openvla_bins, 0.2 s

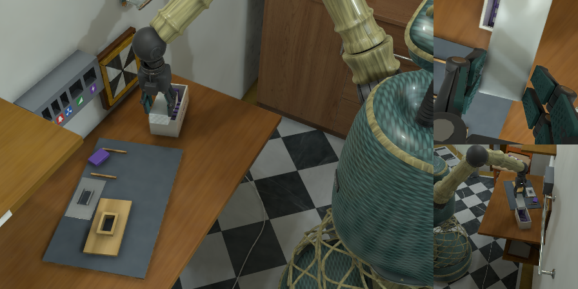R -166 -114 1367, 2 60 80, 99 12 -11, 56. Camera 1142, 0 -65 -76

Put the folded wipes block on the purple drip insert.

132 103 151 122 128 130 110
